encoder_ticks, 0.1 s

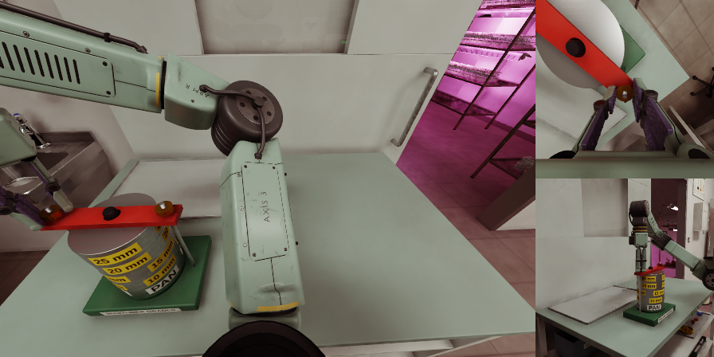R joints 3 120 -64 96 125 -109 63, 466 345 252, 0 0 -100, -68 73 0, 26. Torso joints 610. Base. Head -3 40. Camera 241 -4 489, 76 -4 -64, -5 -100 0
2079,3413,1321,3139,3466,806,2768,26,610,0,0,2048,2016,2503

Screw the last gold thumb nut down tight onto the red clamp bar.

2082,3421,1317,3139,3473,812,3089,0,609,0,0,2048,2014,2503
